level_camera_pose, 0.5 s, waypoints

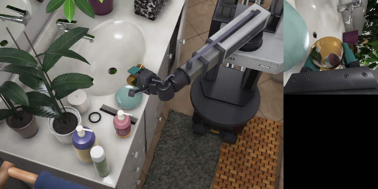R -57 1185 854, -69 33 64, -19 -94 28, 53. Base. Camera 1257, -2 84 54, 100 2 0
R486796463431533564481406528053 B500500500

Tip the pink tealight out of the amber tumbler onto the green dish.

R485795462432529568477404519048
